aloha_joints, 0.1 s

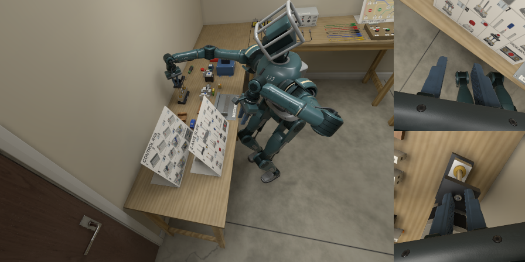R joints 93 47 -80 52 -98 103 -89, 566 -444 1022, -3 -3 -100, 100 5 -3, 17. L joints 137 59 -102 121 -68 91 51, 381 217 1160, 30 -6 -95, -19 -98 0, 35. Torso joints 381. Base. Camera 717 807 1912, -11 -64 -76, -92 35 -16
[2.394, 1.022, -1.780, 2.113, -1.195, 1.582, 0.894, 0.32, 1.630, 0.813, -1.397, 0.900, -1.705, 1.796, -1.548, 0.15, 0.381, 0.000, 0.000, 0.000]

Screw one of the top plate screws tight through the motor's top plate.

[2.394, 1.021, -1.780, 2.112, -1.195, 1.582, 0.895, 0.32, 1.618, 0.825, -1.397, 0.911, -1.704, 1.786, -1.545, 0.15, 0.381, 0.000, 0.000, 0.000]
